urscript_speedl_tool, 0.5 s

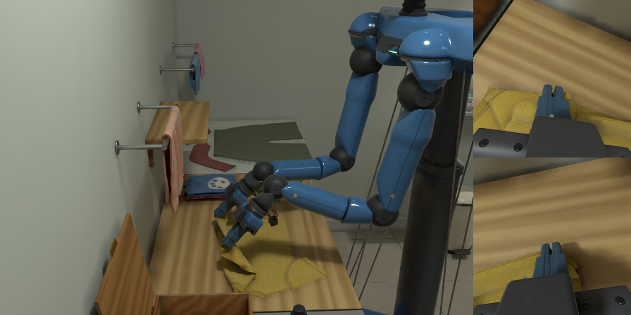R -71 844 1532, -71 70 -3, -4 0 100, 3. L -33 798 1263, -64 74 -18, -27 -1 96, 3. Base. Camera 901, 0 38 92, 100 1 0

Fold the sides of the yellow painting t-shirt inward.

speedl(in_tool([0.035, 0.000, 0.016, 0.00, 0.00, 0.00]), a=5) # right
rq_move(252) # right
speedl(in_tool([0.103, 0.015, 0.015, -0.20, -0.06, 0.23]), a=5) # left
rq_move(253) # left
set_base([0.000, 0.000, 0.000])
